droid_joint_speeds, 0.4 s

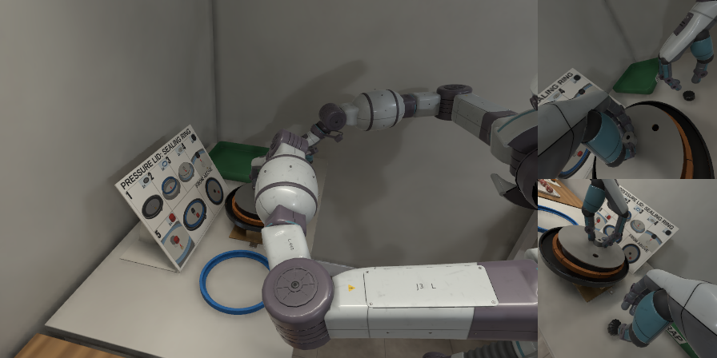R joints 100 79 -83 106 82 -45 3, 698 -431 81, 1 0 -100, 90 43 1, 27, tips 21 35 153, 33 82 155, 9 82 155. L joints 100 14 -75 94 48 -71 43, 753 -211 121, 3 -3 -100, -81 58 -4, 17, tips 22 -39 153, 33 -78 154, 9 -75 154. Torso joints 443. Camera 485 671 730, 24 -82 -52, -95 -30 5

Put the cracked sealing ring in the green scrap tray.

[0.17, 0.15, -0.05, 0.46, -0.69, 0.13, 0.71, 0.84, 0.000, 0.003, -0.002, 0.000, -0.003, 0.000, 0.000, 0.000, 0.000, 0.12, 0.18, 0.09, 0.20, 0.11, -0.16, 0.09, 0.98, 0.000, 0.000, 0.000, 0.000, 0.000, 0.000, 0.000, 0.000, 0.000, -0.002]
